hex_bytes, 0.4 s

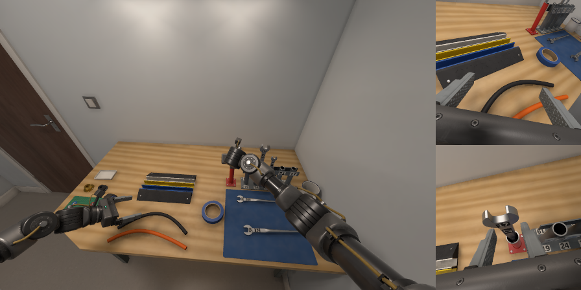R 77 595 596, 4 74 68, 100 -1 -5, 42. L -374 655 365, 66 53 53, 66 -9 -74, 110. Base. Camera 789, 0 64 77, 100 0 0

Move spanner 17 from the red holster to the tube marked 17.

83A80B84A8008008009F1800800800800800800000800800800
